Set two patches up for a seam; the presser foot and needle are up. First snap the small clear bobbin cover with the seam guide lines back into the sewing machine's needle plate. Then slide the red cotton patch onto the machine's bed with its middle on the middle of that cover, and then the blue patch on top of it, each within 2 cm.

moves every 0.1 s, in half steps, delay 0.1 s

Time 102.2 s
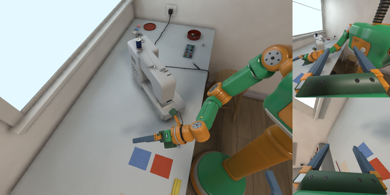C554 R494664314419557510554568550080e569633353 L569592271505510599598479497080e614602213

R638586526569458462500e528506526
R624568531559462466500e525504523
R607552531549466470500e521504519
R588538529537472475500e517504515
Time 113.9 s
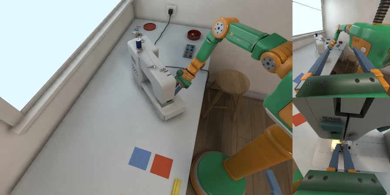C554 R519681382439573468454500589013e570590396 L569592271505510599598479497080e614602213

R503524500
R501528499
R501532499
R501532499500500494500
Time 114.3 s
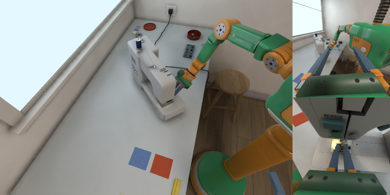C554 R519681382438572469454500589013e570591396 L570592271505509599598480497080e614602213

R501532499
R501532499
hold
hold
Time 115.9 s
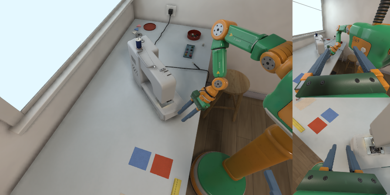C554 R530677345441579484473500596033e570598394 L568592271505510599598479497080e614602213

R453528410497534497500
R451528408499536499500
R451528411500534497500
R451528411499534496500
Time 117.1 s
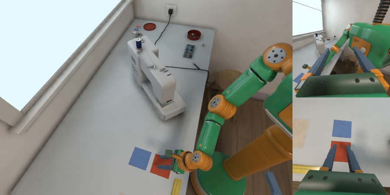C554 R506692302446582519534500594033e562627333 L568592271505509599598479497080e614602213

hold
hold
hold
hold
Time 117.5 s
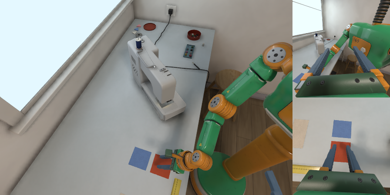C554 R506692302446582519534501594033e562627332 L569592271505510599598479497080e614602213

hold
R503500506
hold
hold
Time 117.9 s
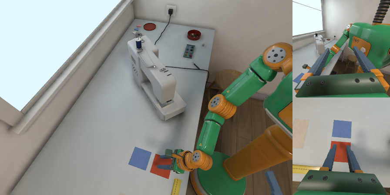C554 R506692302446582519534501594033e562627333 L569592271505510599598479497080e614602213

R500498503
hold
R503500503 L503502503
R503512503e499510499 L503512503e497512500
R503526503e497526497 L503526503e496526501
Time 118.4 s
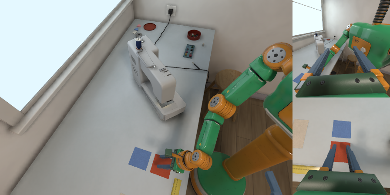C554 R506692302446582519534501594033e562627333 L569592271505509599598479497080e614602213

R500536503e497536497 L500536503e496538501
R500534500e499534499 L500534503e496536501
R501520501e499522499 L501520501e497522500
L503506503
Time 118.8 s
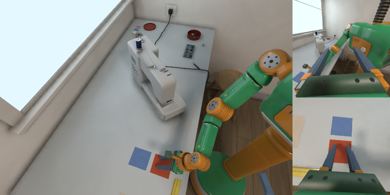C554 R506699302446582519534501594033e562635333 L568599271505509599598479497080e614610213

R503500503
hold
hold
hold
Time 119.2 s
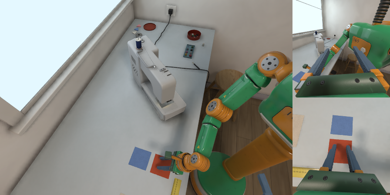C554 R506699302446582519534501594033e562635333 L569599271505510599598479497080e614610213

R501502501
R500506500
R500508500
R500508500
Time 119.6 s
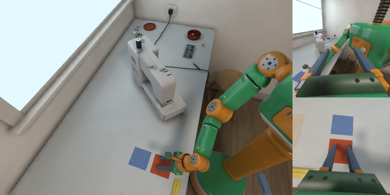C554 R506700302446582519534501594033e562634332 L568599271505510599598479497080e614610213

R501510501
R501510501501500499500
R501510501
R501510501
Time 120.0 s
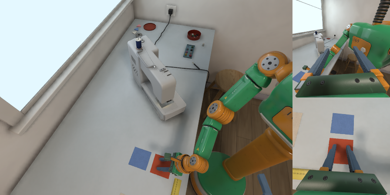C554 R506703302446582520534500594033e562634331 L568599271505510599598479497080e614610213

R501508501
R501508501
R501500501
R501498501499500499497
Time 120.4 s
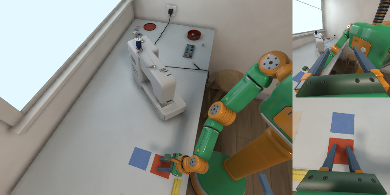C554 R506703302446582520534499594033e562633329 L569599271505510599598479497080e614610213

R498500504500500500490
R501500504500500500504
hold
hold
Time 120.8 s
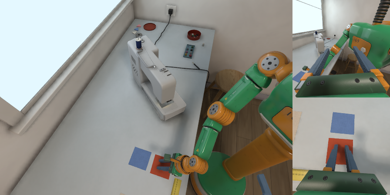C554 R505703302446582520534499594023e562634329 L568599271505510599598479497080e614610213

R501504501499500501510
R501506501499500501494
R501508501
R500508503499500499494
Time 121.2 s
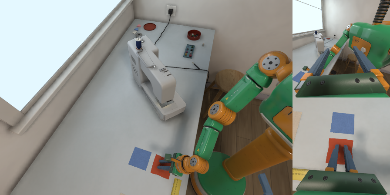C554 R506703302445581520534500594017e563634329 L569599271505510599598479497080e614610213

hold
R500508503499500499497
hold
R500508503499500499497
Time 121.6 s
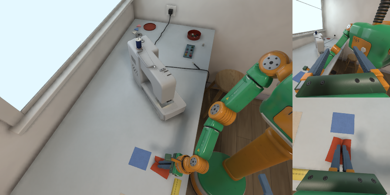C554 R506703302445581520534500594006e563633329 L569599271505510599598479497080e614610213

hold
hold
hold
R500508503499500499497
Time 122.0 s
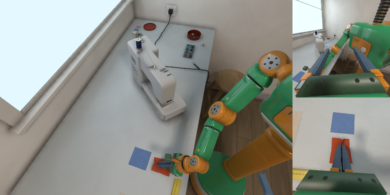C554 R506703302445581519534500594002e563633329 L569599271505510599598479497080e614610213

hold
hold
R506464503500498497504
R511424506499494499500
R519412526500486503500
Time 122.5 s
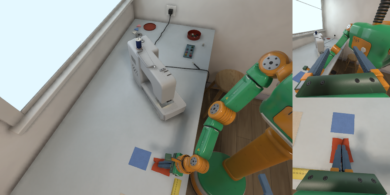C554 R506701301446582519533500594002e562634331 L569599271505509599598479497080e614610213

R533426546501480510500
R544446566502474514500
R549464578501470516500
R549472583501468516500
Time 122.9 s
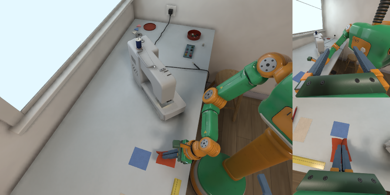C554 R511685309439579510519503598002e563637351 L569599271505509599598479497080e614610213

R550474585501468516500
R553474585501468516500
R555474583502468517500
R555472583502468517500
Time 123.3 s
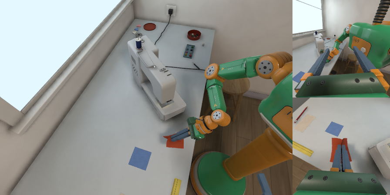C554 R523678328429570491491504600002e571623385 L568599271505509599598479497080e614610213

R553472582500468517500
R546476578500468517500
R539480573503470511500
R528488573507478493500
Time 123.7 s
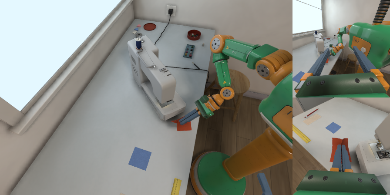C554 R533672344425561474468501595002e571599396 L569599271505509599598479497080e614610213

R515498574512488478500
R502504572515494469500
R493506573515496466500
R480506580510494476500
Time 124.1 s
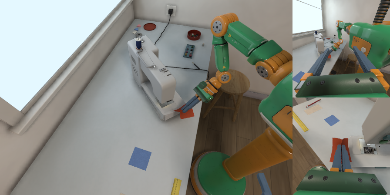C554 R535672357436571471459500591002e567583394 L568599271505510599598479497080e614610213

R471506588507494487500
R469508590504494496500
R470512581
R470520567
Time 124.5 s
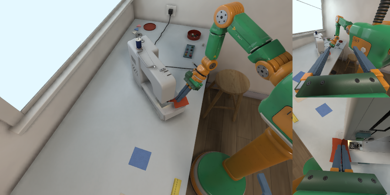C554 R528673376447580472455501589002e567576392 L568599271505510599598479497080e614610213

R473522553503500500500
R484514529
R496504510
hold
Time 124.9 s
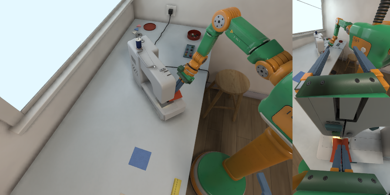C554 R524677385447580473455501589002e566580393 L568599272505510599598479497080e614610213

hold
hold
hold
R503500497
R503500494
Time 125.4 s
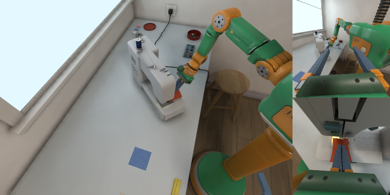C554 R523677385447580473455500589002e567580393 L568599271505510599598479497080e614610213

hold
hold
hold
R503502500
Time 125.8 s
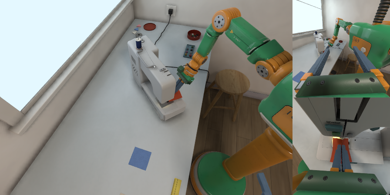C554 R524677385447580473455500589002e567580393 L568599271505510599598479497080e614610213

R503506500
R503508497500500503500
R503510497
R504510499
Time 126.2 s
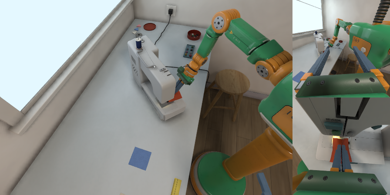C554 R524679385446580473455500589002e567582394 L568599271505510599598479497080e614610213

R503510500
R501510499
R501510499
R503510500
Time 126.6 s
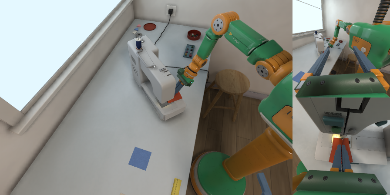C554 R524681385446580473455500589002e567584394 L568599271505510599598479497080e614610213

R503510500
R501500499
hold
R500500500
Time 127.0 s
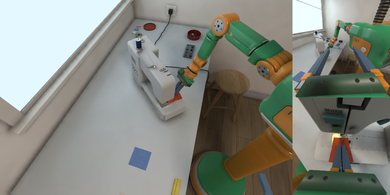C554 R524681384446580473455500589002e567585394 L569599271505510599598479497080e614610213

hold
hold
hold
R503504500
R503506500500500500531
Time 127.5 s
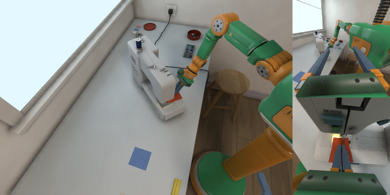C554 R524681384446580473455500589002e567585394 L568599271505510599598479497080e614610213

hold
hold
hold
hold
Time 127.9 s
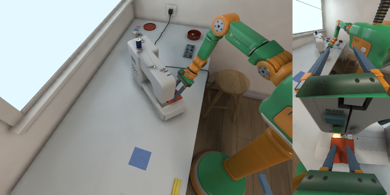C554 R524681384446579473455500589033e567585394 L569599271505509599598479497080e614610213

hold
hold
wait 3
R503488500498500504500
R501472499496500510494
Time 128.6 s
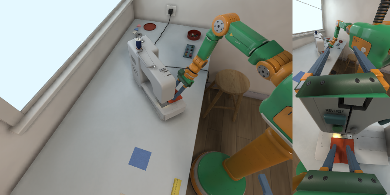C554 R524681384445579473455500589033e567585394 L569599271505510599598479497080e614610213

R492470497493500515500
R485480493491500517495
R480494488494500514500
R482506487496500510500
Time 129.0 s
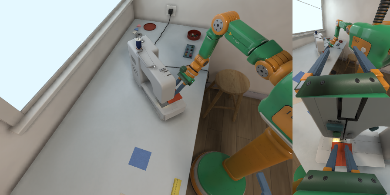C554 R521677383438572469455500589023e568584394 L568599272505510599598479497080e614610213

R489518491497500506500
R497524497
R501522499
R503516500500500500505
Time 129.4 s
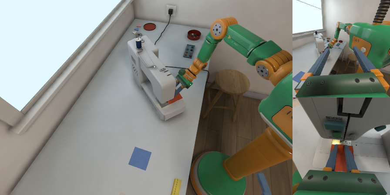C554 R519680382436569467455500589023e569589395 L568599271505510599598479497080e614610213

R503508500
R503506500
R494506497500500503500
R487506493496500507500
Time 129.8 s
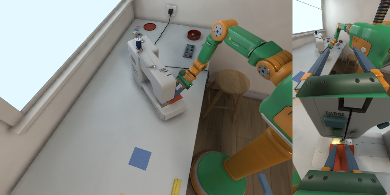C554 R519681382435568467455499589027e569591396 L569599271505510599598479497080e614610213

R482506490494500508500
R479506490496500510500
R483506491
hold
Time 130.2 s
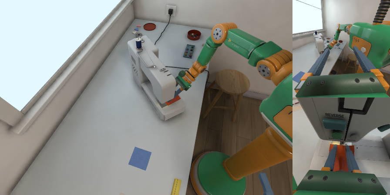C554 R516681380430562465455499589028e570595396 L569599271505510599598479497080e614610213

hold
hold
hold
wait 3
R504492502
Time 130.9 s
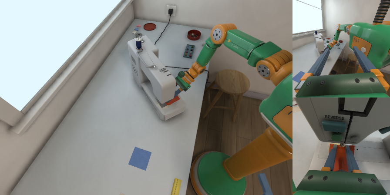C554 R515681380430562465455499589028e570596396 L569599271505510599598479497080e614610213

R513476505500500497500
R528464512502500493500
R545464512504500490500
R561476480509502483500
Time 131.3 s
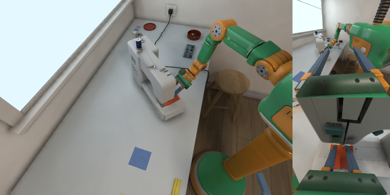C554 R517677381432564465455500589028e569589395 L568599272505510599598479497080e614610213

R571486444510504479500
R561494417508516482500
R546498409502526490505
R538500412496516504500
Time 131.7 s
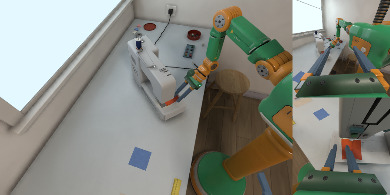C554 R530674373438574474460499592028e567579393 L569599271505510599598479497080e614610213

R526500420491500520500
R505498424489494527500
R483496425490498524500
R455494427493510513500
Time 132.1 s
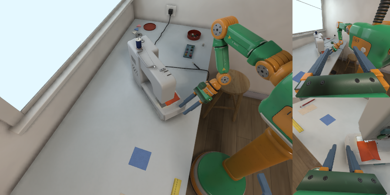C554 R534674354428565474466499594033e570595396 L569599271505510599598479497080e614610213

R431496430496524498500
R420496433497530489500
R418494431499530487500
R417492433499530487500
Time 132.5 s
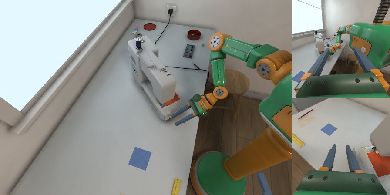C554 R522674342425564484480501598033e570607393 L568599271505510599598479497080e614610213

R418494434499530487500
R417494433500530489500
R417492433499530490500
R417492433499530490500
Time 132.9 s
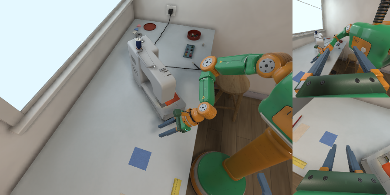C554 R504673329430571501503501600033e561624376 L568599271505510599598479497080e614610213

R418492437499530490500
R424492440499528490500
R431490445499526493500
R450492459499520496500
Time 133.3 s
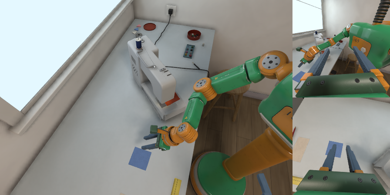C554 R487673316438577516525500597033e551626349 L568599271505510599598479497080e614610213

R476494481
hold
hold
hold
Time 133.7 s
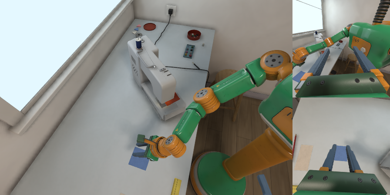C554 R480672310442579521533499594033e548621336 L568599271505509599598479497080e614610213

hold
hold
R500498503
R500498506
